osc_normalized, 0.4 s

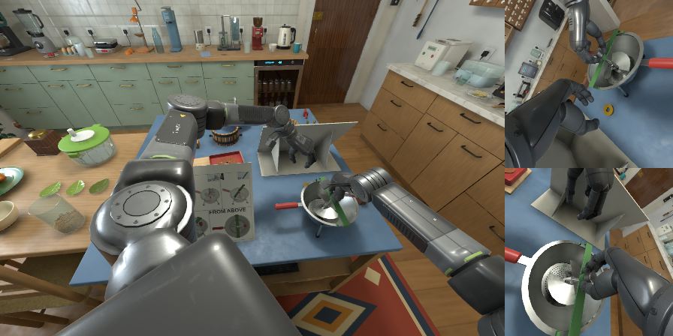R 513 198 927, 6 -2 -100, 68 73 2, 14, tips 16 33 124, 23 62 125, 6 62 125, -10 43 56, -22 42 51. L 523 376 956, 21 3 -98, -43 90 -6, 36, tips 15 -21 125, 24 -72 125, 6 -72 125, -10 -40 66, -22 -39 59. Base. Head 52 45. Camera 28 68 1465, 44 56 -70, 79 -62 1

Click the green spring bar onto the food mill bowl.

[-0.040, 0.043, -0.003, -0.038, -0.026, -0.003, 1.00, 0.000, 0.000, 0.000, 0.000, 0.000, 0.000, 0.000, 0.000, 0.000, 0.000, 0.000, 0.000, 0.000, 0.000, 0.000, 0.000, 0.000, 0.000, 0.000, 0.000, 0.000, 0.25, 0.000, 0.000, 0.000, 0.000, 0.000, 0.000, 0.000, 0.000, 0.000, 0.000, 0.000, 0.000, 0.000, 0.000, 0.000, 0.000, 0.000, 0.000, 0.000, 0.000]
